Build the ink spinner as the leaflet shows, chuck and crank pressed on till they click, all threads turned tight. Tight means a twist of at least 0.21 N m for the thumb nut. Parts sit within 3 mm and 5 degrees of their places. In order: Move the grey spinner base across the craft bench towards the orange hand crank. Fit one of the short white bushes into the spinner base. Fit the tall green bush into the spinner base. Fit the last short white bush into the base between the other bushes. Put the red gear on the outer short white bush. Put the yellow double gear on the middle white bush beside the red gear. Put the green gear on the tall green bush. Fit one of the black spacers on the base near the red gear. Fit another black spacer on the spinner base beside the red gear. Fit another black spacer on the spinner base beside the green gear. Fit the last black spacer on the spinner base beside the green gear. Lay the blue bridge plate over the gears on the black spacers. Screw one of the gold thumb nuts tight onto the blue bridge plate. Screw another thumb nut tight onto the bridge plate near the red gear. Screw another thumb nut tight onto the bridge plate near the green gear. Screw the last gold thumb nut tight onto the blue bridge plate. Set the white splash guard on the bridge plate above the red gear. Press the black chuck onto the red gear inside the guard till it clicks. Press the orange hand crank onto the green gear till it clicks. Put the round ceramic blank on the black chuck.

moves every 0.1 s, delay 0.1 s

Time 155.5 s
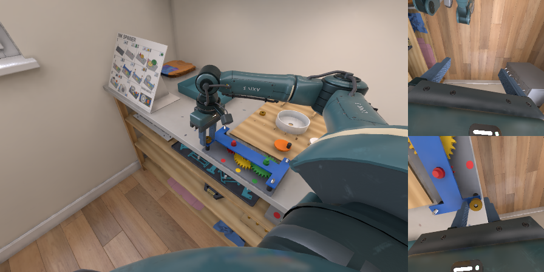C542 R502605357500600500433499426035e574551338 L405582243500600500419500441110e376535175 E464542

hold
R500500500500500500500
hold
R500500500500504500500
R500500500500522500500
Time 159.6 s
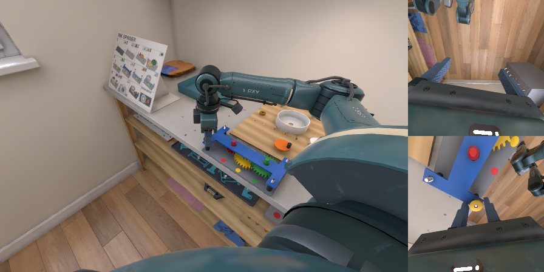C542 R504603355500600499504499400035e576552336 L408581241500600500419500441110e379534172 E464542

R500500500500496500500
R500500500500478500500e499495501
R500500500500459500500
R500499500500448500500
R500500500500446500500
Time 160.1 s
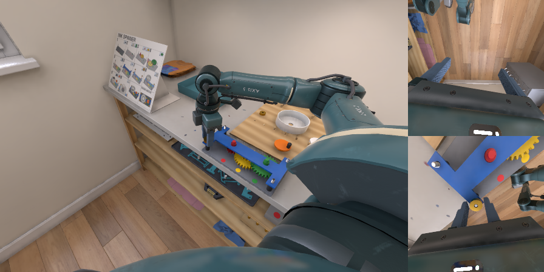C542 R504603355500600499551499414035e576551336 L408581241500600500419500441110e379534172 E464542

R500500500500446500500
R500500500500446500500
R500500500500445500500
R500500500500445500500
R500500500500446500500
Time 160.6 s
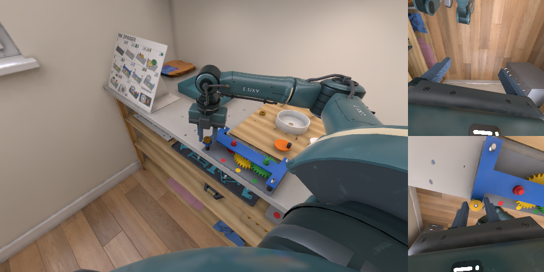C542 R504603355500600499600500495035e576551336 L408581241500600500419500441110e379534172 E464542

R500500500500446500500
R500500500500445500500e501497500
R500500500500445500500
R500500500500446500500
R500500500500446500500
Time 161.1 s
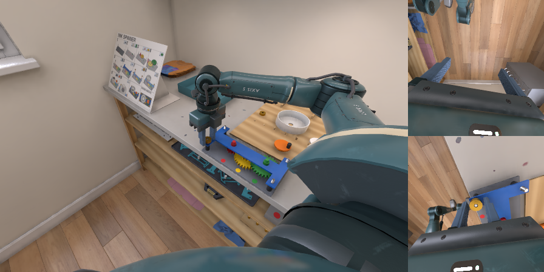C542 R502605357500600499568500574035e574552338 L405582243500600500419500441110e376535175 E464542

R500500500500445500500
R500500500500445500500
R500500500500446500500e502495500
R500500500500446500500
R500500500500446500500
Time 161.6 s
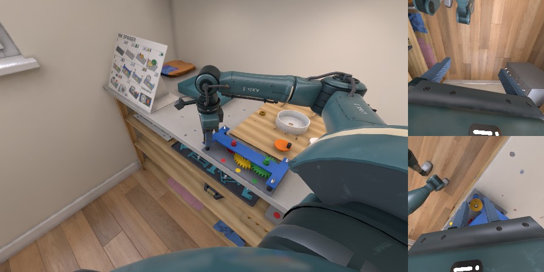C542 R504603355500600500467500594035e576549336 L408581241500600500419500441110e379534172 E464542

R500500500499446500500
R500500500500445500500
R500500500500445500500
R500500500500446500500
R500500501500446500500
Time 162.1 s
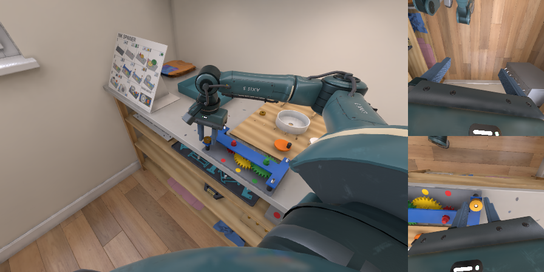C542 R504603355500600500406500534035e576549336 L408581241500600500419500441110e379534172 E464542

R500500500500446500500
R501500500500445500500
R501500500500445499500
R500500500500449499500e499496501
R499500500500468500500
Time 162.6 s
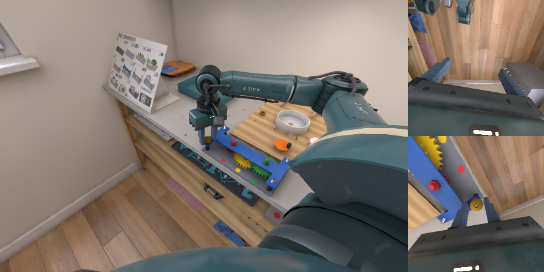C542 R504603355500600500425500434035e576549336 L408581241500600500419500441110e379534172 E464542

R500500500500488500500
R500500500500498500500
R500500500500500500479
hold
hold
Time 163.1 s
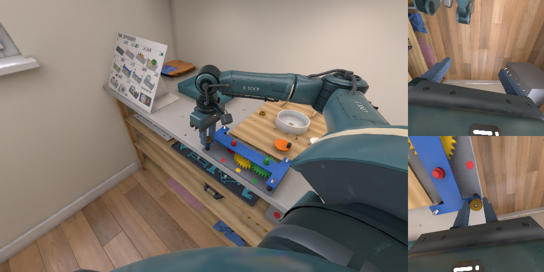C542 R504603355500600500432500426026e576548336 L408580241500600500419500441110e379534172 E464542

hold
R500500500500504500500
R500500500500522500500
R500500500500541500500
R500500500500552500500
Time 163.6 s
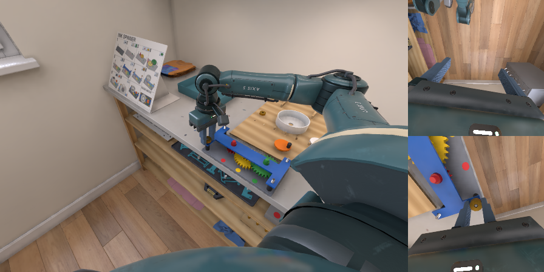C542 R504603355500600499419500442025e576549336 L408580241500600500419500441110e379534172 E464542

R500500500500554500500
R500500500500555500500
R500500500500554500500
R500500500500554500500e501497500
R500500500500555500500
